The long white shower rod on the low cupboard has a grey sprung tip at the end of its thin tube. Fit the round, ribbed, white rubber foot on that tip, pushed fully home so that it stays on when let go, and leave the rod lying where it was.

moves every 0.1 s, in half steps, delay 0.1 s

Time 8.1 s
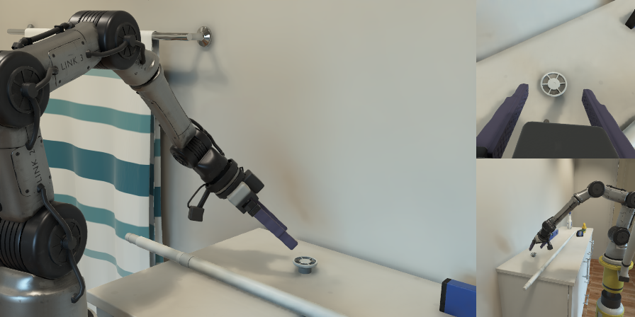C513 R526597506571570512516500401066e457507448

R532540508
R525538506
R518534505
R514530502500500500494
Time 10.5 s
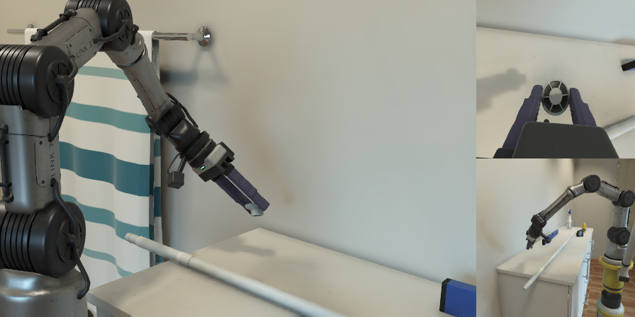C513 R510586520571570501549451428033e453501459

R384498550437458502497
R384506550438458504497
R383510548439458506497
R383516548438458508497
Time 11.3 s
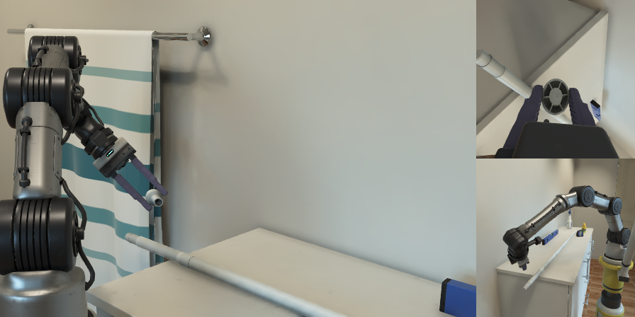C513 R458591541571568481570436532032e428515487

R413558535447464513497
R438566523463474510497
R461566515479486507497
R482554508491494504500
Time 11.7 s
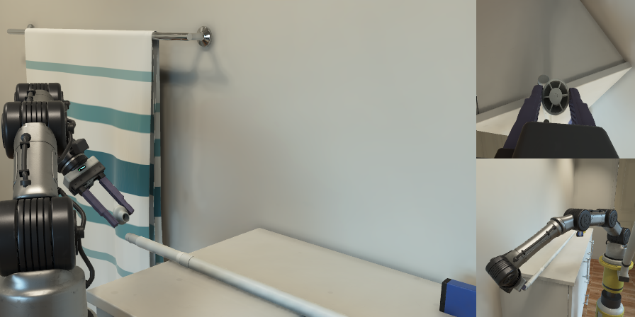C513 R441604548570566474563459566032e417535498

R493542503498498501497
R499522503
hold
R502500499500500500497
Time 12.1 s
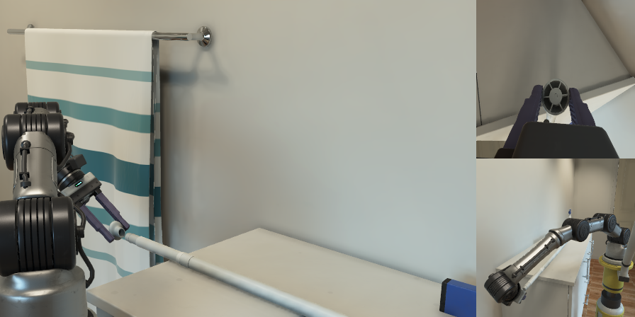C513 R439611549570566473563461568032e415543500

hold
R500500500
R500498500500500500497
R500498500
hold
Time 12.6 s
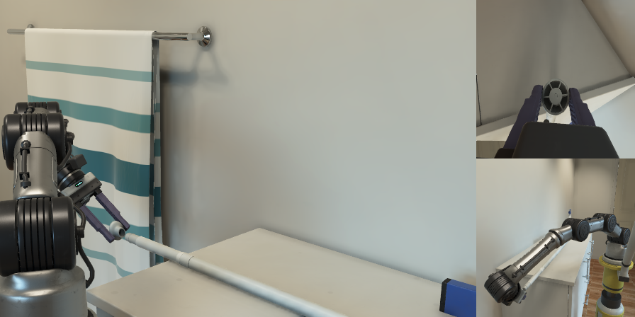C513 R439611549570566473562461568032e415543500

hold
R506502495
R513506490
R513506490
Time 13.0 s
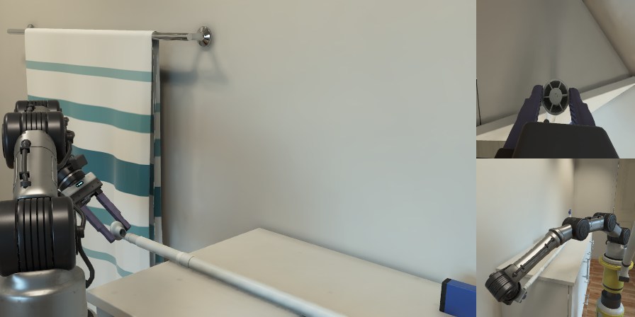C513 R440611548570566473562461568032e416543500

R509502491
R505500496501498502500
R502500499501498502497
R500500500500500500500
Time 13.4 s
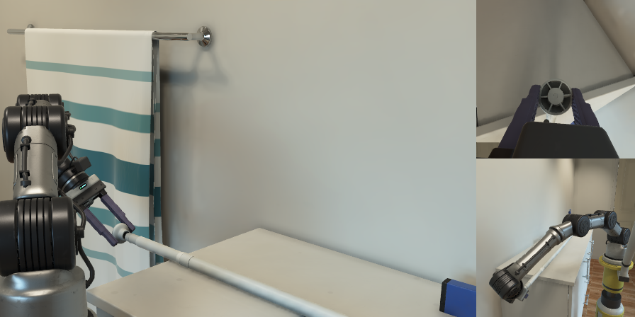C513 R442612546570567474562461568039e417540499

R500502500499500498497
hold
R500500500500500500497
hold
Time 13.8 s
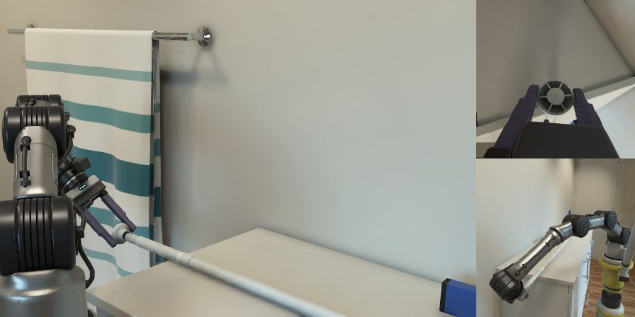C513 R442612546570566474562461568043e417540499

hold
R500500500500500500506
hold
hold
R500500500500500500506
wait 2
R501502497500500500509
R505502496
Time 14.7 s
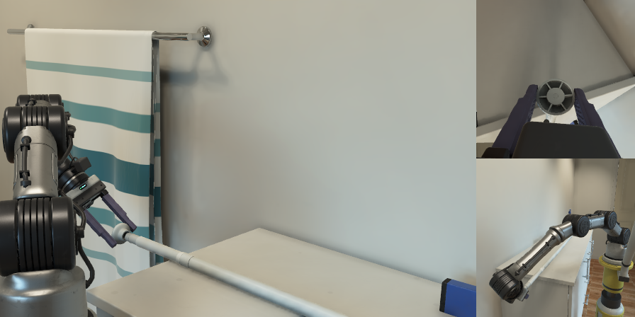C513 R442612546570566474562461568045e417540499

R509500491
R513500490
R513500490
R512500488
